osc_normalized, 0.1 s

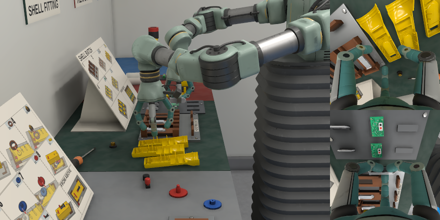R 481 -153 55, 0 -13 -99, -87 49 -6, 10, tips 0 -13 132, 11 6 131, -12 7 132. L 552 155 64, -6 1 -100, -3 100 1, 66, tips 0 41 146, 35 -20 146, -35 -20 146. Base. Camera 457 1388 519, 5 -95 -31, -100 -4 -3

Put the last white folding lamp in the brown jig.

[0.097, 0.085, -0.008, -0.054, -0.002, -0.006, 1.00, 0.000, 0.000, 0.000, 0.000, 0.000, 0.000, 0.000, 0.000, 0.000, 0.000, 0.002, 0.000, 0.000, 0.000, 0.000, 0.08, 0.000, 0.000, 0.000, 0.000, 0.000, 0.000, 0.000, 0.000, 0.000, 0.000, 0.000, 0.000]
